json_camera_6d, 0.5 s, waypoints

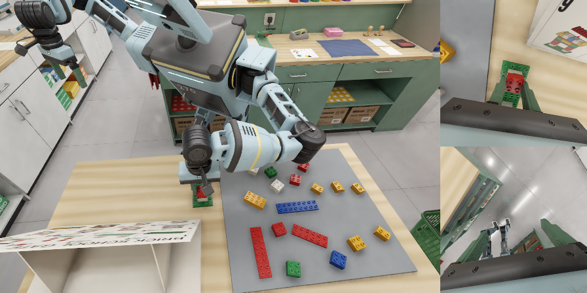R -536 -242 773, 0 68 73, -87 -36 33, 110. L -57 135 662, -1 68 74, -100 6 -7, 31. Base. Camera 625, 0 -68 -73
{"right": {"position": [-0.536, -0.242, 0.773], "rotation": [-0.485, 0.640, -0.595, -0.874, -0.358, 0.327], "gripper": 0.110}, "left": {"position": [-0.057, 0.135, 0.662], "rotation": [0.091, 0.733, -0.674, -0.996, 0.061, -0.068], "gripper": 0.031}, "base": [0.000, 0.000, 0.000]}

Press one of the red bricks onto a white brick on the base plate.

{"right": {"position": [-0.536, -0.242, 0.773], "rotation": [-0.486, 0.639, -0.596, -0.874, -0.359, 0.327], "gripper": 0.110}, "left": {"position": [-0.058, 0.134, 0.661], "rotation": [0.103, 0.729, -0.677, -0.995, 0.072, -0.074], "gripper": 0.001}, "base": [0.000, 0.000, 0.000]}
